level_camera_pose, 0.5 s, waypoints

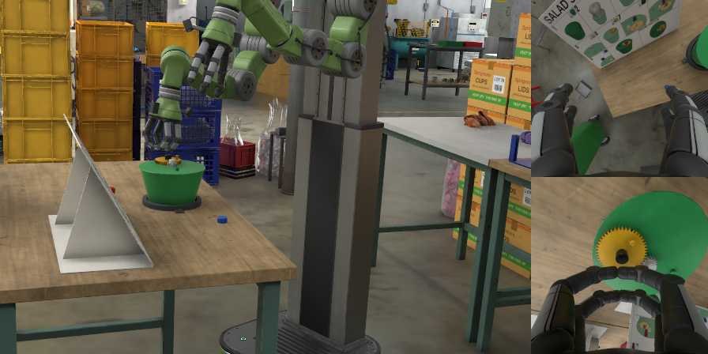R -275 434 2053, -14 98 -15, 71 0 -71, 0, tips 19 -8 129, 18 4 128, -18 6 130, -18 -6 129. L -128 203 1726, -23 94 -25, 11 28 95, 126, tips 18 74 147, 18 -74 147, -18 -74 147, -18 74 147. Base. Camera 572, 1 23 97, 100 -5 0
R431608763486598485571500429000t500500500i500500500m500500500r500500500 L468551681477594475511528595126t500500500i500500500m500500500r500500500 B500500500

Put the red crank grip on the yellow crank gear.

R403615761481596480571500429038t500481502i500523502m500521501r500479502 L468550682477594475511528595126
